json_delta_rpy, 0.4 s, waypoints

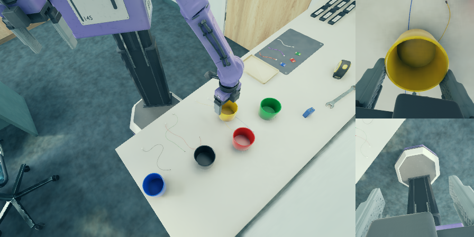R 410 -33 448, 0 0 -100, 0 -100 0, 94. L 394 451 60, 0 0 -100, 62 -78 0, 78. Camera 837 333 735, -50 -11 -86, 1 99 -13

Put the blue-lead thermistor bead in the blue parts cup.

{"right": {"position": {"x": 0.2, "y": 0.1, "z": 0.0}}, "left": {"position": {"x": -10.1, "y": 11.1, "z": 11.5}, "rotation": {"roll": -0.3, "pitch": -0.2, "yaw": 0.0}, "grip": 0.79}}
